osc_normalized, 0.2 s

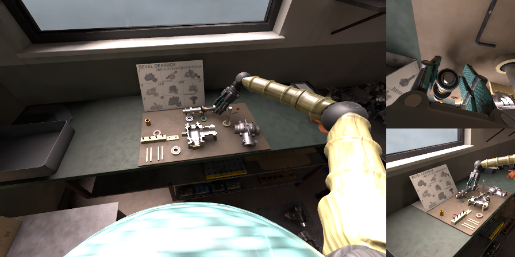R 891 -185 57, -7 54 -84, -99 -12 1, 51. Base. Head -2 49. Camera 129 -4 736, 66 -2 -75, -3 -100 0

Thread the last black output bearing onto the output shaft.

[-0.004, 0.055, 0.001, 0.000, 0.000, 0.000, 0.29, 0.000, 0.000, 0.000, 0.000, 0.000]
